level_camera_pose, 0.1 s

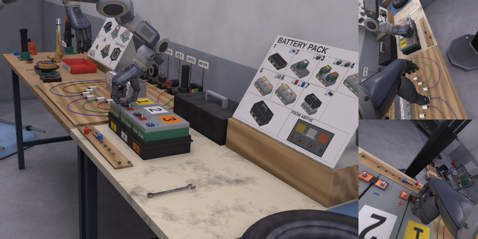R -162 430 1379, 0 100 0, -92 0 -39, 0, tips 18 35 106, 19 56 108, 7 44 69, -10 40 61, -21 40 56. L -395 283 1647, -19 97 18, -69 -26 67, 85, tips 15 3 124, 21 -97 125, 4 -97 125, -12 -98 122, -27 -94 107. Base. Camera 534, 2 32 95, 100 -6 0
R459608595500600500408500461000t500500500i500500500m500500500r500500500l500500500 L401571662481597518431474567085t500500500i500500500m500500500r500500500l500500500 B500500500

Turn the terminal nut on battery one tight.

R460608595500600499400500494000t500504498i501494497m500500497r500500498l500500498 Lt500500499l499497499
